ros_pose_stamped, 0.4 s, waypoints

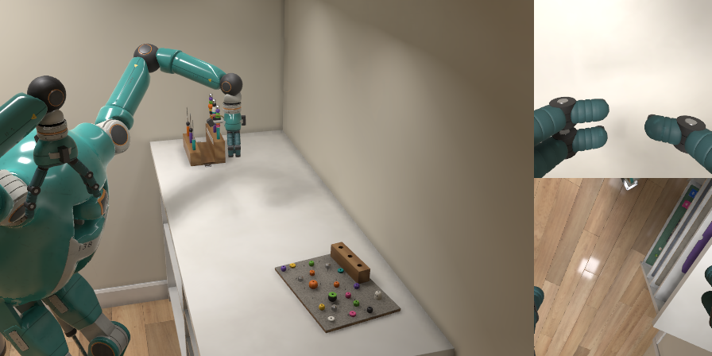R 279 -284 1166, -1 0 -100, 47 88 0, 126, tips 0 -75 146, 12 74 147, -12 74 147. L 388 474 972, 5 -7 -100, -37 92 -9, 26, tips 0 24 130, 12 -18 131, -12 -19 131. Base. Camera 1034 -1270 1772, -26 86 -43, 96 29 0
right_pose: {position: {x: 0.2786, y: -0.2841, z: 1.1660}, orientation: {x: -0.243, y: -0.970, z: 0.001, w: 0.003}}
right_gripper: {position: 0.1261}
right_thumb: {thumb_x: 0.0000, thumb_y: -0.0749, thumb_z: 0.1456}
right_index: {index_x: 0.0115, index_y: 0.0736, index_z: 0.1467}
right_middle: {middle_x: -0.0115, middle_y: 0.0736, middle_z: 0.1467}
left_pose: {position: {x: 0.3875, y: 0.4742, z: 0.9721}, orientation: {x: -0.191, y: 0.981, z: -0.041, w: 0.016}}
left_gripper: {position: 0.0258}
left_thumb: {thumb_x: 0.0000, thumb_y: 0.0245, thumb_z: 0.1297}
left_index: {index_x: 0.0115, index_y: -0.0181, index_z: 0.1309}
left_middle: {middle_x: -0.0115, middle_y: -0.0188, middle_z: 0.1309}
base: {forward: 0.0000, left: 0.0000, turn_left: 0.000}

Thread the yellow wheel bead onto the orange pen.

right_pose: {position: {x: 0.2783, y: -0.2840, z: 1.1661}, orientation: {x: -0.243, y: -0.970, z: 0.001, w: 0.003}}
left_pose: {position: {x: 0.4826, y: 0.3683, z: 0.9344}, orientation: {x: -0.224, y: 0.972, z: -0.062, w: 0.019}}
left_gripper: {position: 0.0215}
left_thumb: {thumb_x: 0.0000, thumb_y: 0.0199, thumb_z: 0.1294}
left_index: {index_x: 0.0115, index_y: -0.0183, index_z: 0.1303}
left_middle: {middle_x: -0.0115, middle_y: -0.0189, middle_z: 0.1305}
base: {forward: 0.0000, left: 0.0001, turn_left: 0.000}
